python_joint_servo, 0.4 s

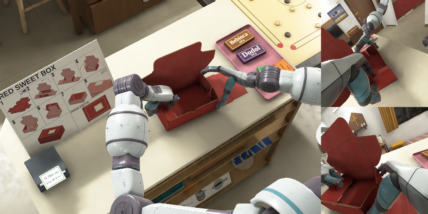R joints 49 47 -50 105 47 -23 72, 706 -71 36, 8 84 -53, 100 -9 1, 119, tips 22 -23 146, 30 140 146, 6 140 150. L joints 72 37 -50 84 91 -80 -63, 726 141 50, 0 -3 -100, 10 99 -3, 17, tips 24 -33 133, 25 -85 134, 8 -54 88. Torso joints 484. Base. Camera -32 662 1627, 42 -29 -86, -55 -84 1
right.servo_j([0.860, 0.824, -0.864, 1.841, 0.827, -0.398, 1.257])
right.gripper.move(0.119)
right.move_thumb(0.022, -0.023, 0.146)
right.move_index(0.030, 0.140, 0.146)
right.move_middle(0.006, 0.140, 0.150)
left.servo_j([1.250, 0.644, -0.867, 1.468, 1.594, -1.390, -1.108])
left.gripper.move(0.017)
left.move_thumb(0.024, -0.033, 0.133)
left.move_index(0.025, -0.085, 0.134)
left.move_middle(0.008, -0.054, 0.088)
torso.move(0.484)
base.move(0.000, 0.000, 0.000)

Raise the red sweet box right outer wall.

right.servo_j([0.869, 0.823, -0.871, 1.835, 0.840, -0.400, 1.254])
right.move_thumb(0.022, 0.009, 0.153)
right.move_index(0.029, 0.126, 0.150)
right.move_middle(0.006, 0.120, 0.153)
left.servo_j([1.214, 0.645, -0.836, 1.407, 1.685, -1.363, -1.208])
left.gripper.move(0.014)
left.move_thumb(0.024, -0.034, 0.132)
left.move_index(0.026, -0.082, 0.134)
left.move_middle(0.008, -0.055, 0.085)
